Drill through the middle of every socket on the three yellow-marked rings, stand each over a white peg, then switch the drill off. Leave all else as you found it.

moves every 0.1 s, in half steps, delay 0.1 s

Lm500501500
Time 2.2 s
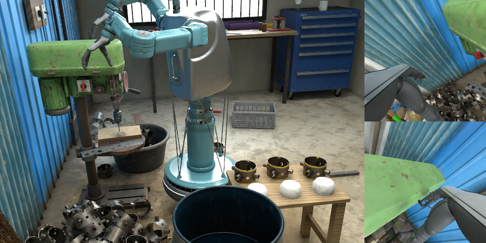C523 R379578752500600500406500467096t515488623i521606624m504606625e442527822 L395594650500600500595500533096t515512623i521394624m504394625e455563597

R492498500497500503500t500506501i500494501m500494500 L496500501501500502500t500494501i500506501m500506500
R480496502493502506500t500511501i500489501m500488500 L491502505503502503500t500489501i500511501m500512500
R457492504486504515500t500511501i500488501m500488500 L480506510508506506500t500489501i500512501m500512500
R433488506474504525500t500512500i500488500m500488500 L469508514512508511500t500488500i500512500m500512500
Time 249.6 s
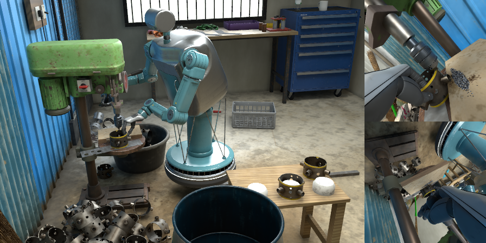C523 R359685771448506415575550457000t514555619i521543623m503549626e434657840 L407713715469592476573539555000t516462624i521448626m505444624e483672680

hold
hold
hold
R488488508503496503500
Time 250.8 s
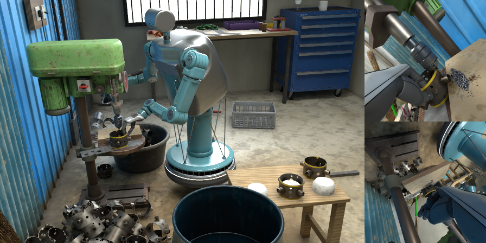C523 R358685772447505415574552457000t514555619i521543623m503549626e433657839 L407713715469592477574539556001t516461624i521448626m505444624e483672680

R486488508503496503500
hold
hold
hold
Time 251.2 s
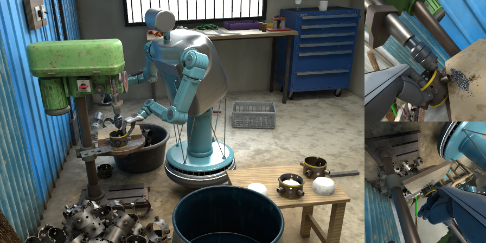C523 R358685772447504415573553457000t514555619i521543623m503549626e433657839 L407713715469592477573539556001t516461624i522448626m505443624e483672680

R488488508
R486488508503496503500
hold
hold
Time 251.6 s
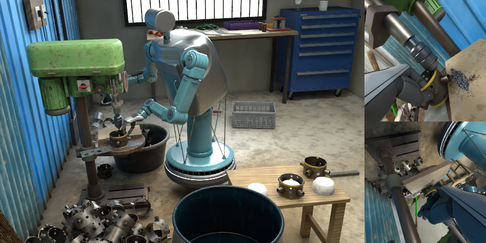C523 R357684772447504415573553457000t514555619i521543623m503549626e433657839 L407713715469592477573539556001t516461624i522448626m505443624e483672680

hold
hold
hold
R500496508502498499500
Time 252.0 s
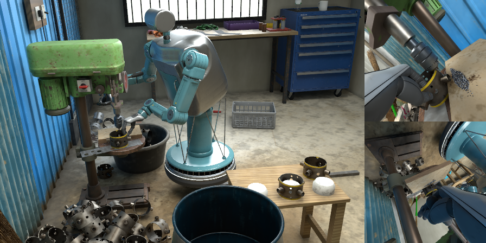C523 R356684772448503415572554458000t513555619i521543623m503549626e432656839 L407713715469592477574539556000t516461624i521448626m505444624e483672680

hold
hold
R504498507501498498500
R523508508501498483500t506518489i497483490m502487492 Lt504483493i499509496m500506497
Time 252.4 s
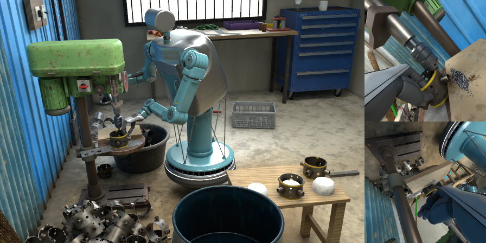C523 R356684772448503415572555458000t513555619i521543623m503549626e432656839 L407713715469592477574539556000t516461624i521448626m505444624e483672680

R552520507501498462500t505514492i497486492m502489493 Lt504482493i499510496
R586526508502498439500t504511495i498488494m502490494 Lm500507497
R615524507502498422500t505509496i498490495m503492495
R633506506501496412500t504507497i498490495m502492496
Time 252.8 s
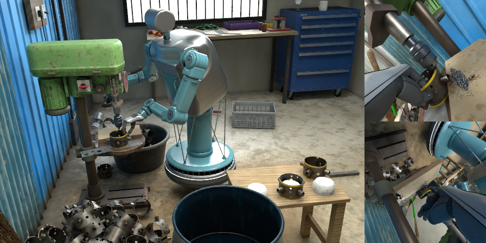C523 R366688771450516415584535458000t513554619i521543623m503548625e435655841 L407713715469592477574539556000t516461624i522448625m505444624e483672680

R642488505499496406500t502505498i498489495m499492496 L500500500t503487495i499508497m500505498
R640462506500496402500t502504498i498490495e553458536 Lt501495498i499503499m500502499
R631442506500496404500 Lt500501500i500499500m500499500
R605432508500496416500 Lt500501500i500498500m500498500
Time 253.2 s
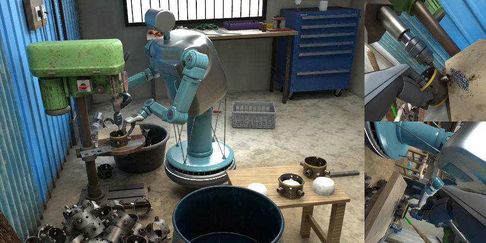C523 R395689771470542414587476457000t513554619i520547624m503548626e447649848 L407713715469592477573539556000t516461624i522448626m505444624e483672680

R578434508498496430500t505504499i500489495m502493496 L500498500t500501500i500498500m500498500
R550446508497494449500 L498492499499506498500t500502500i500498500m500497500
R530462510498494467500t504504499 L497484497499514498500t500505500i500493500m500495500
R513478509499496482500 L502482491499528498500t500506500i500492500
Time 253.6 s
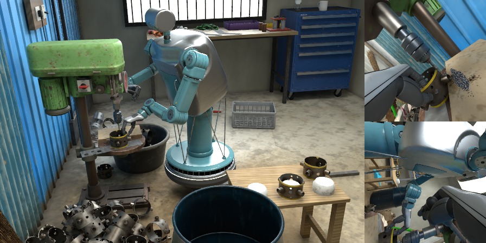C523 R414677771493551414565437458000t514553619i522546624m503548626e454640854 L407712715469592477574539554005t515464624i522446626m505441624e483672680

L507484483499542498500t500505500m500498501
L511490474500558500500t500502500e521474383
L510496465500572500500i499499500e519454363
L505500461500582500500t500499500e517432355
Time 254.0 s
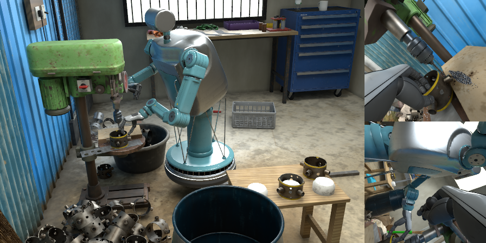C523 R416675771497551414561433458000t514552619i523545624m504548625e455639854 L407709711464592487587538530017t515470624i522438626m504437625e486669663

L500502458502588499500e507412364
L494502458501590498500e490398384
Rt503505498 L487506458501590498500e468394414
L480510462501586498500
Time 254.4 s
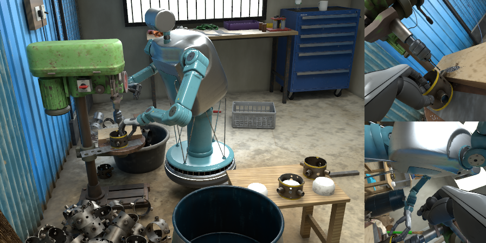C523 R416675771498551414561433458000t514552619i523545624m504548625e455639854 L408709705462592507590538480016t515469624i521438626m504438625e487652635

L478512467501578498500t500498500i500503500m500503500
Rt503506498 L477514473501566498500t500495500i500506500m500505500
L480514481501552498500
L486508489501530498500t500496500i500506500m500505500
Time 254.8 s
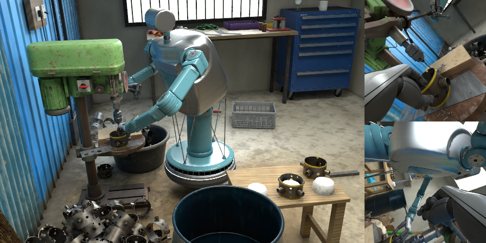C523 R416675771498551414561432458000t514552619i523545624m504547625e455639854 L404712698475593528560538429012t515467624i521440626m504440625e475636629

Lt500496500i500506500m499500500
Lt500496500i500506500m500499500
Lt500496500i500501499
Lt500498499i500505498m500502499
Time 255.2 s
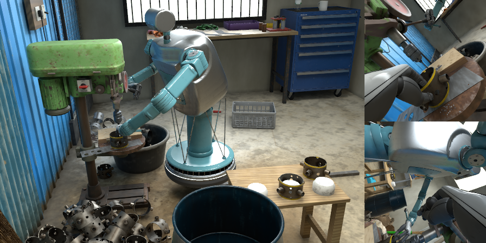C523 R416675771498551414561432458000t514552620i523545624m504547625e455639854 L403713697480593532550538422004t515462624i521445627m504442625e470634632

Lt501491497i499511496m500505499
Rt504506498 Lt502484494i499513495m500506498
L502502499501500502500t503480492i499510495m500505498
L502500499506500505500i500506497
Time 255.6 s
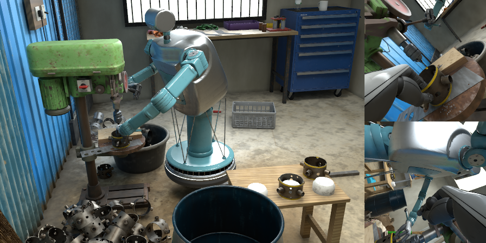C523 R416675771498551414561432458000t514552620i523545624m504547625e455639854 L403713696480593532550537422002t514464625i521451625m504444625e470634632

L502496499510500505500t504481493
Rt505507497 L501494496511500507500t504484495i500504498m500503499
L500492494509496508500t504482494i499504498m500504498
L508492493506480507500t504481493i499505497
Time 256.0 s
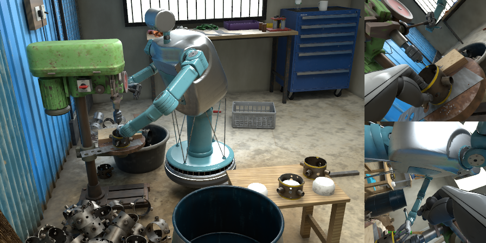C523 R416675771498551414561432458000t514552620i523545624m504547625e455639854 L403713696477590536549543424001t514464624i521452625m504444625e473637631

L519492494505462503500
L524492503503444503500t505480493
L526490515503432503500
L525494526501422502500e618608560
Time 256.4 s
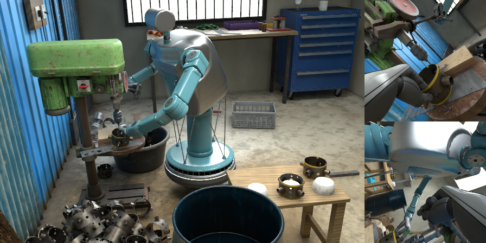C523 R416675771498551414561432458000t514552620i523545624m504547625e455639854 L405711695466589531565546440001t514464624i521452625m504444625e487644629

L518496532499416502500e602614601
L510492541499412504500e576612640
L504494543501410504500e548596667
L498496542501414504500e517572673
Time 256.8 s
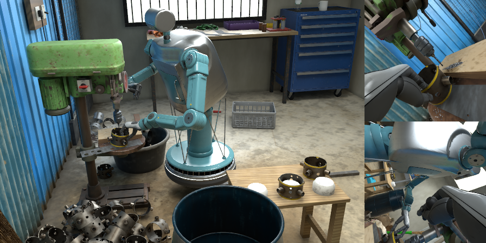C523 R416675771498551414561432458000t514552620i523545624m504547625e455639854 L409711701454589506588546486001t514464624i521452625m504445625e507667647

Rt506508497 L494496542499420504500e485544659
L490496536499434504500e470522635
L488496531499448502500e466508608
L493496519499468502500
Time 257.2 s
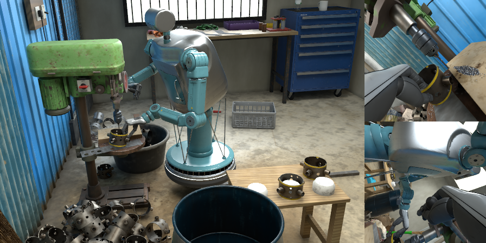C523 R416675771498551414561432458000t514552620i523545624m504547625e455639854 L408711707458588480581547536001t514464624i521452625m504445625e506677679

L497496509
Lt506480493i499504498
hold
hold
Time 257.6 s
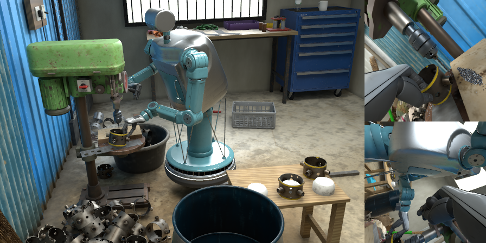C523 R416675771498551414561432458000t514552620i523545624m504547625e455639854 L407711709460588474574547547001t514464624i521452625m504445625e504678688

hold
hold
Rt507508496
L500496500499500502500
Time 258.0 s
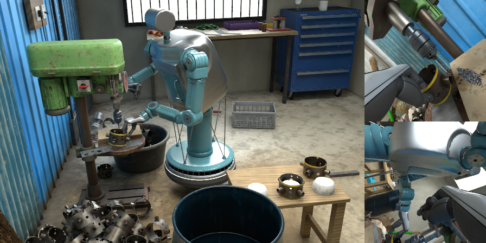C523 R416675771498551414561432459000t514552620i523545624m504547625e455639854 L407711709460588474574547547001t514464625i520452625m504445624e503678688

hold
hold
L501498502
hold
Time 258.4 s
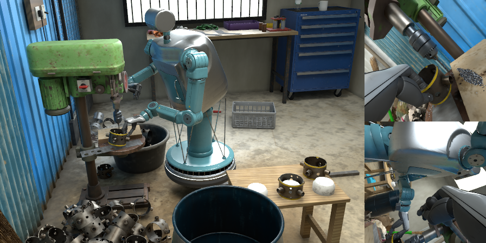C523 R416675771498551414561432459000t515553619i523545624m504547625e455639854 L407711709460588474574548547001t514464625i520452625m504445624e503678688

hold
Lt507480492i500504498
hold
hold
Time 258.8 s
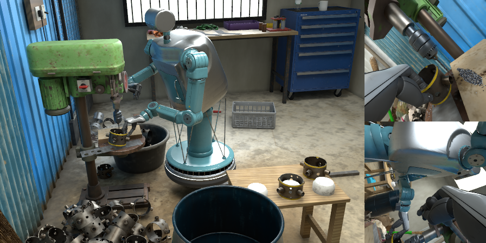C523 R416675771498551414561432459000t515553619i523545624m504547625e455639854 L407711709460588474574548547001t514464624i520452625m504445624e503678688

L492496500516478478500e464494526
L487496504530460462500t506482494i500502499e423484536
L490496516524470470500t506483494e430484523
L498498520509488489500t506484495m500502499e461490510
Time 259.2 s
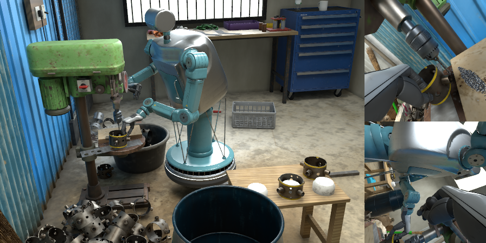C523 R416675771498551414561432459000t515553619i523545624m504547625e455639854 L406711709476595480572531562001t515464624i521451625m504445624e496676692

L499502523t505484495e481494506
L497502524t505485495e483494505
L498504515t504485495e485496500
L500506506e490498495
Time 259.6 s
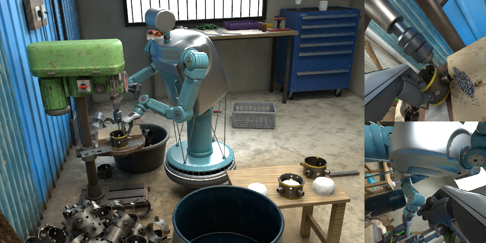C523 R416675771498551414561432459000t515553619i523545624m504547625e455639854 L406712714483597483570525567001t516464625i521450625m504445624e490674693

Le494500493
hold
hold
Lt504486495
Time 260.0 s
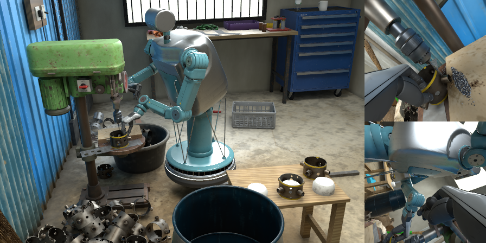C523 R416675771498551414561432459000t515553619i523545624m504547625e455639854 L406713715482597482570525567001t515464625i521450625m504445624e488674692

hold
hold
hold
hold
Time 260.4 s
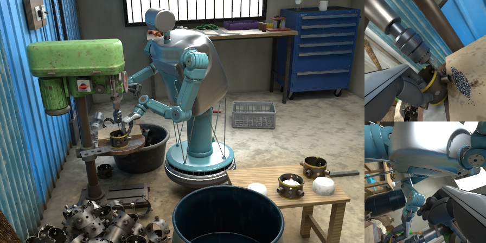C523 R416675771498551414561432459000t515553619i523545624m504547625e455639854 L406713715482597483570525567001t515464624i521450625m504445624e488674692

hold
hold
hold
hold
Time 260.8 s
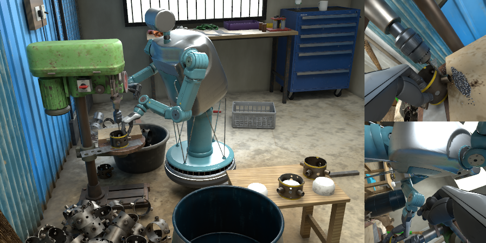C523 R416675771498551414561432459000t515553619i523545624m504547625e455639854 L406713715482597483570525567001t515463624i521450625m504445624e488674692

hold
hold
hold
hold
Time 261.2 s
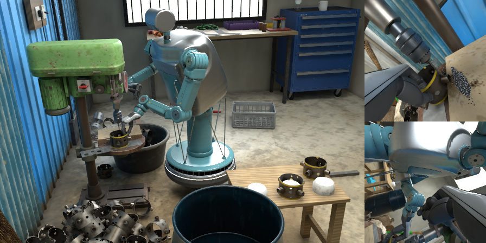C523 R416675771498551414561432459000t515553619i523545624m504547625e455639854 L406713715482597483570525567001t515463624i521450625m504445624e488674692

hold
hold
hold
hold
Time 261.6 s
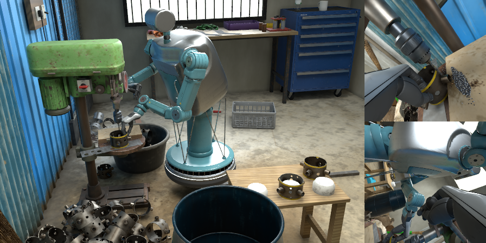C523 R416675771498551414561432459000t515553619i523545624m504547625e455639854 L406713715482597483570525567001t515463624i521450625m504445624e488674692

hold
hold
hold
hold
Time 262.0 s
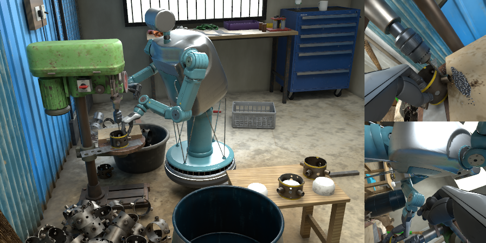C523 R416675771498551414561432459000t515553619i523545624m504547625e455639854 L406713715482597483570525567001t515463624i521450625m504445624e488674692

hold
hold
hold
hold
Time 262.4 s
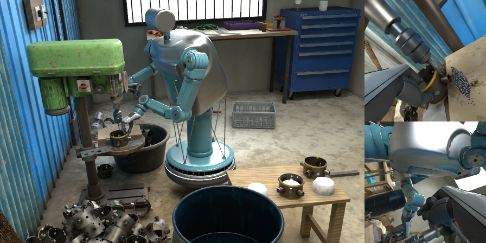C523 R416675771498551414561432459000t515553619i523545624m504547625e455639854 L406713715482597483570525567001t515463624i521450625m504445624e488674692

R482514510500498515500t508512494i496487493m501493496
R463534509500498534500t509522486i495479488m501489493
R448544509500498542500t510527481i495475485m502487492
R446542508501498544500t511527481i496477486
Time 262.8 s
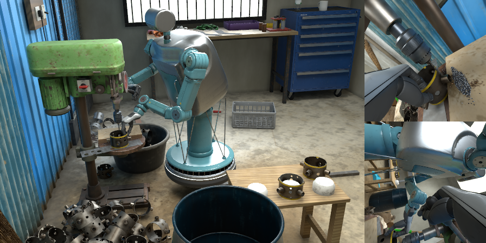C523 R413678771492550414569440459000t514554619i521545624m504548625e453641853 L406713715482597483570525567001t515463624i521450625m504445624e488674692

R450534509501498537500m501486491
R457524509501498531500m502487492
R469514509501498523500t511527481
R480508508500500515500
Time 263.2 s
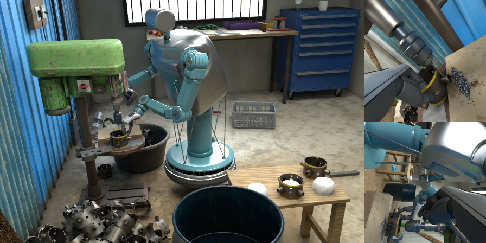C523 R402686771478546414583462459000t514554618i521543623m504547625e449646850 L406713715482597483570525567001t515463624i521450625m504445624e488674692

Rt506523485
R484506509501498502500
hold
R486506508499496502500
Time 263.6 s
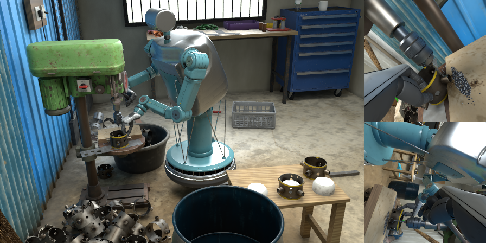C523 R401686771474545415584468457000t514555618i521544623m504547625e449647850 L406713715482597483570525567001t515463624i521450625m504445624e488674692

hold
R486506508
hold
R486506508
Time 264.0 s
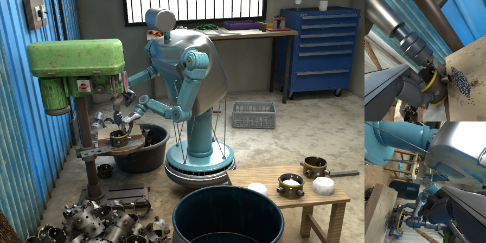C523 R400687771474545415585469457000t514555618i521544623m504547625e449647850 L406713715482597483570525567001t515463624i521450625m504445624e488674692

hold
R486504508499496502500
R486504508
hold
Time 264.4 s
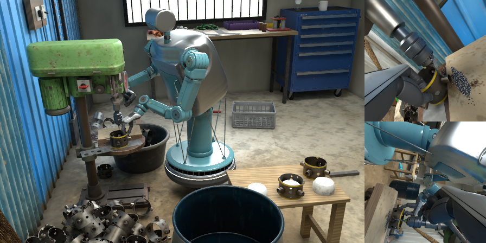C523 R400687771473545415585469457000t514555618i521544623m504547625e449647850 L406713715482597483570525567001t515463624i521450625m504445624e488674692

R486504508
hold
R486504508499494502500
hold
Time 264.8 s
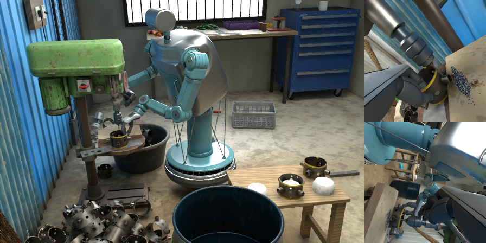C523 R400687771473545415585470457000t514555618i521544623m504547625e449647850 L406713715482597483570525567001t515463624i521450625m504445624e488674692

R486504508
R486504508498496501500
R486504508
hold
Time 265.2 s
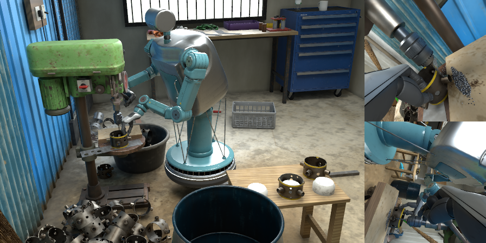C523 R399687771472545415585471457000t514555618i521544623m504547625e449647849 L406713715482597483570525567001t515463624i521450625m504445624e488674692

R486504508
R486504508499494502500
hold
R486504508 Lt503486495
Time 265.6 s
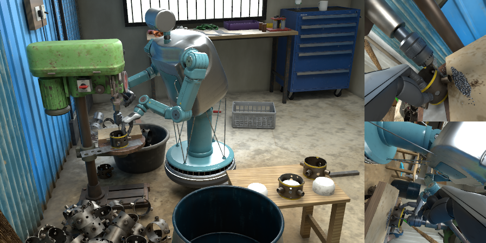C523 R399687771472545415586471457000t514555618i521544623m504547625e449647849 L406713715482597483570525567001t515463624i521450625m504445624e488674692

R486504508498496501500
hold
R486504508
R486504508498494501500
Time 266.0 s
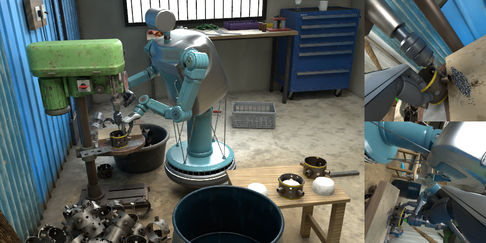C523 R399687771472544415586472457000t514555618i521544623m504547625e449647849 L406713715482597483570525567001t515463624i521450626m504444624e488674692

hold
R486504508499496502500
hold
R490502507
